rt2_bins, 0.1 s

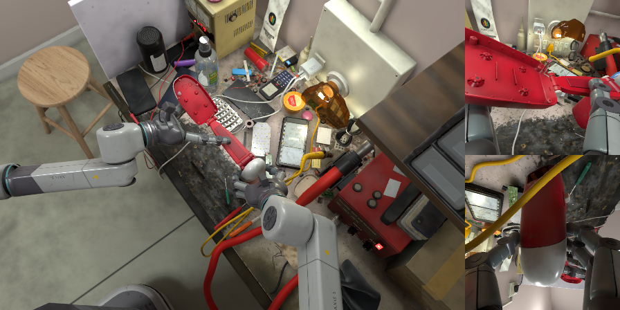R 656 131 116, 24 66 -71, -95 31 -4, 57, tips 0 -39 145, 12 39 146, -12 32 147. L 651 301 151, 94 -18 -31, -15 -98 12, 126, tips 0 77 145, 12 -74 147, -12 -74 147. Camera 428 -82 967, 23 31 -92, 80 -60 0

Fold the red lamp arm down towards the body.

0 128 128 128 128 128 128 170 128 128 128 128 128 128 128 128 128 128 128 123 129 128 128 0 128 128 128 128 128 128 128 128 128
